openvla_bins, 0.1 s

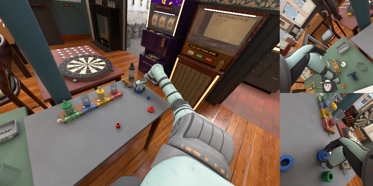R -7 -15 768, -11 74 67, -99 -9 -7, 34, tips 13 15 104, 18 61 105, 4 62 105. L -505 112 139, -11 74 66, 79 47 -40, 81, tips 13 10 103, 18 -89 104, 3 -90 105. Base. Head -52 37. Camera 515, 11 -74 -67

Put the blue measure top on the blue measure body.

128 126 125 128 128 128 61 128 128 128 128 128 128 128 128 128 128 128 128 128 128 128 255 128 128 128 128 128 128 128 128 128 128 128 128 128 128
